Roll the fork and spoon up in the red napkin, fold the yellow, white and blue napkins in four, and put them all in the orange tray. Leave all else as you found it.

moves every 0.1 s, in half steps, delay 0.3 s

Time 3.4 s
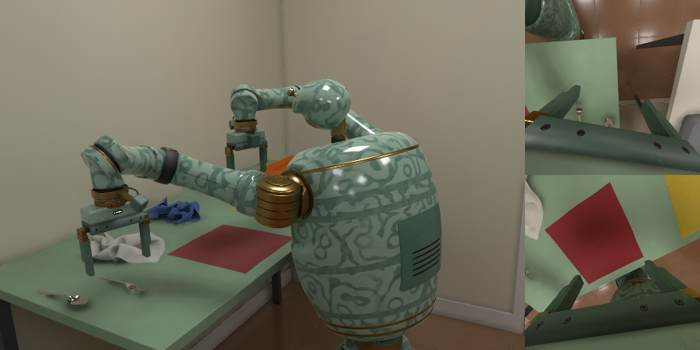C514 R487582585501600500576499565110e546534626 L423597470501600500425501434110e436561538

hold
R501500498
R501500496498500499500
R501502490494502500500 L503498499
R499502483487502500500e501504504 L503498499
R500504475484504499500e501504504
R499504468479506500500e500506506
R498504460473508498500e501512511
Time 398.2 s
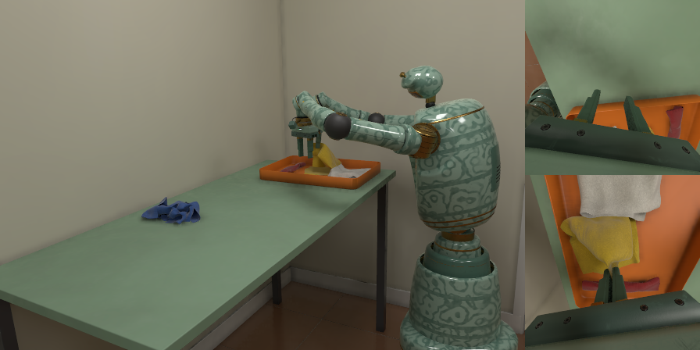C514 R563604794490599503471500404003e634579802 L541598714500600500439500579043e564558647

R513526544e517520524
R504526533
R498530527
R494530519
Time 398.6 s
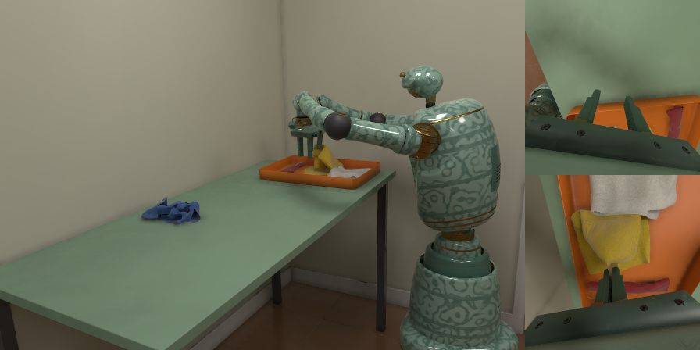C514 R566609803490599503471500404003e639581809 L542598715500600500439500579043e564558647

R492528512
R490526505
R488524498
R485522493
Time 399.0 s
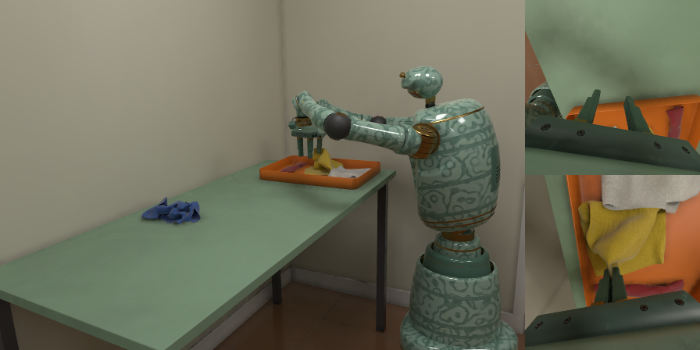C514 R565614808490599503471500404003e639585808 L542598714500600500439500579043e564558647

R481522488
R481520486
R482520484
R482520484
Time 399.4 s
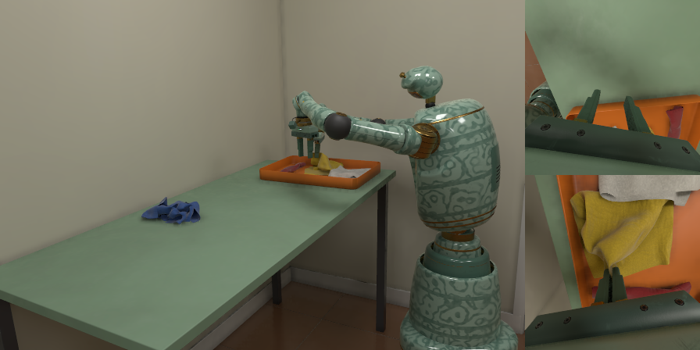C514 R562620807490599503471500404003e637587805 L542598714500600500439500579043e564558647

R482518484
R491510489
R497502495
hold
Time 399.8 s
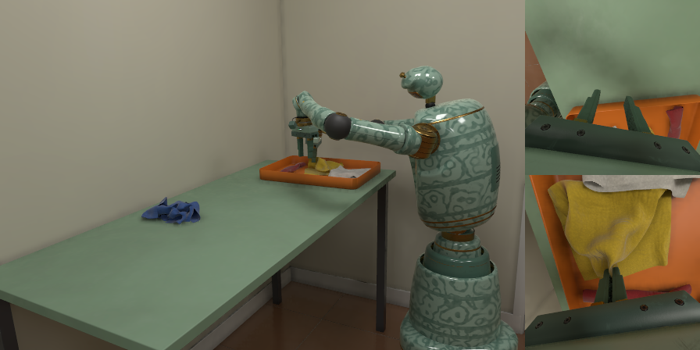C514 R558624804490599503471500404003e634587800 L542598714500600500439500579043e564558647

hold
hold
hold
hold
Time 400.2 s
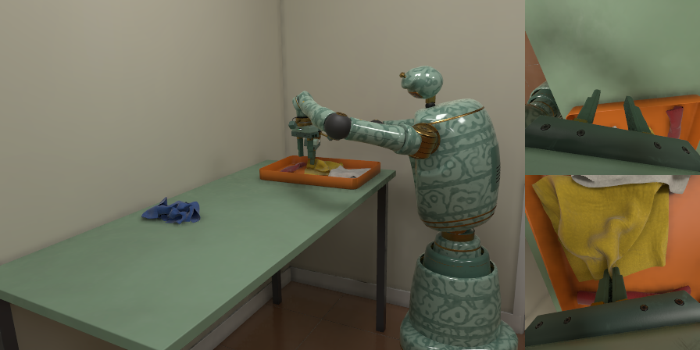C514 R557625803490599503471500404003e633587799 L541598714500600500439500579043e564558647

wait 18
R508486507489500503500
R517474512477498507500
R520470515472498510500
R518474510472498508500
R513478504473498506500
R512482502475496507500
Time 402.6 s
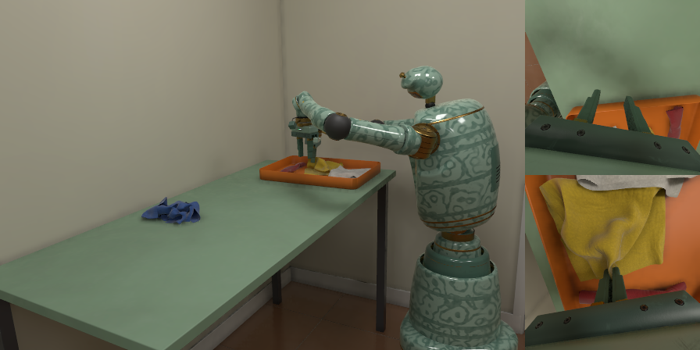C514 R560621805485598491472487405003e637588805 L542598715500600500439500579043e564558647

R510486501477496507500
R508486502477498507500
R505488497475498507500
R503490497477498507500
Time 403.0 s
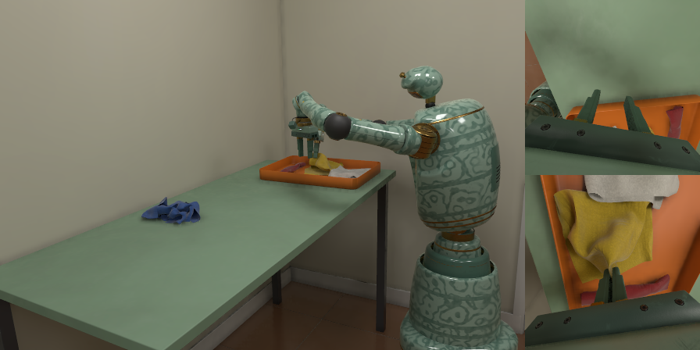C514 R562618806482595475475470408003e640589809 L541598714500600500439500579043e564558647

R503494497484498505500
hold
R501500498
hold
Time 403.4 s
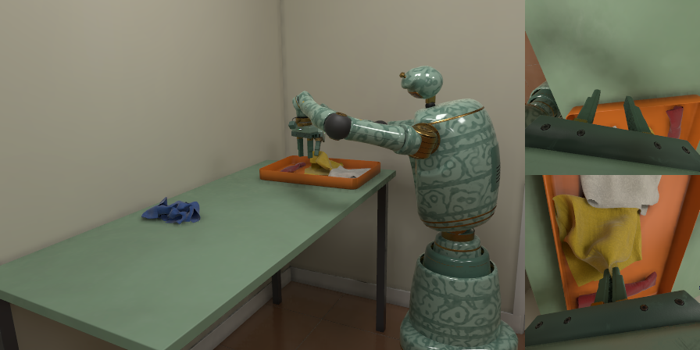C514 R563615806477588458478453414003e642590811 L541598714500600500439500579043e564558647

hold
R503516505
R502532507503500499500
R501538509
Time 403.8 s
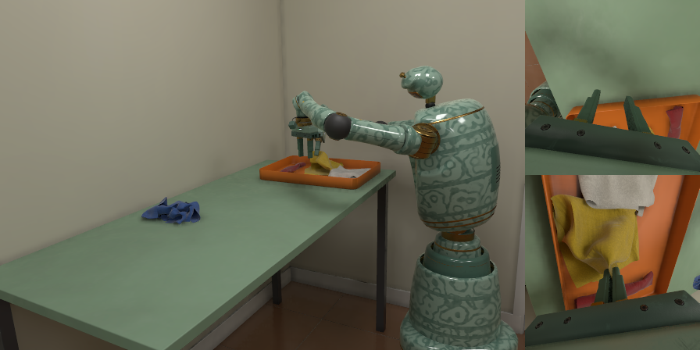C514 R562615806477588458479453414003e642590811 L541598714500600500439500579043e564558647

R500536506504500499500
R501534504509502499500
R499530502513502498500
R497526501516502497500
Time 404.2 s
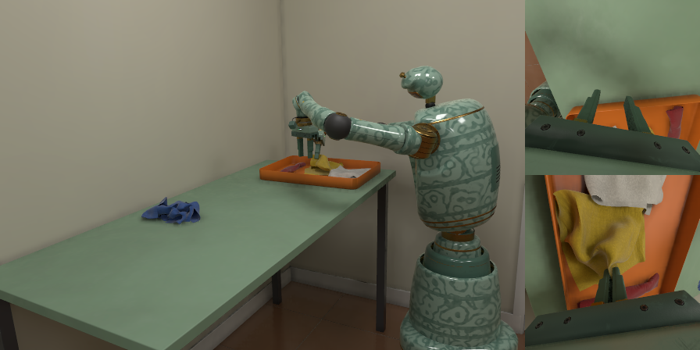C514 R563622807478588459478454414003e642593811 L541598714500600500439500579043e564558647

R496520501516502495500
R494512498514502494500
R491508495512500495500
R488506490511500497500
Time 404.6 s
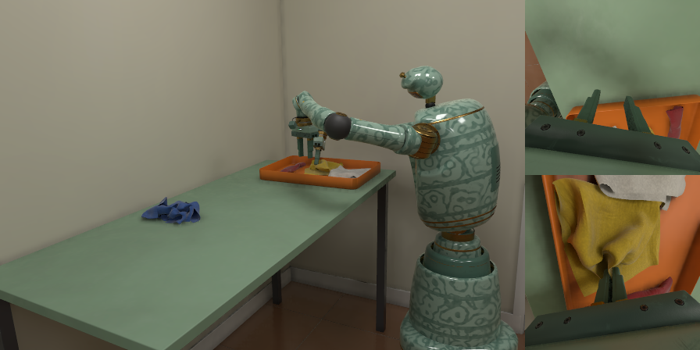C514 R562628808479592468476463410003e642595809 L541598714500600500439500579043e564558647

R485504487513502498500
R481502481514502496500
R479500479512502495500
R486498483507500498500
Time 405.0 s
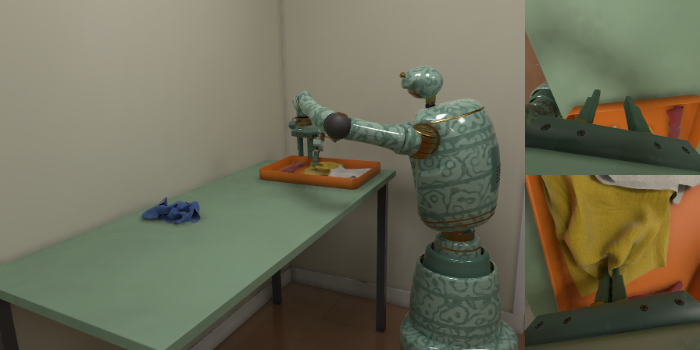C514 R560630807482596476474472407003e639594806 L541598714500600500439500579043e564558647

hold
hold
hold
R498500499511502497500
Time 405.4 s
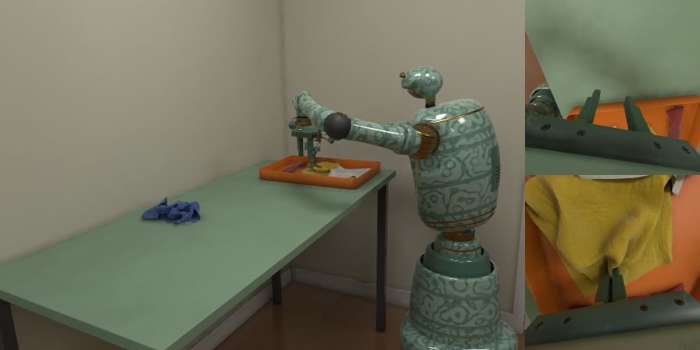C514 R556630803484597483473479406003e635591801 L541598714500600500439500579043e564558647

R496500499520502496500
R497498497523502495500
R500498500521502494510
R502500501514502494509
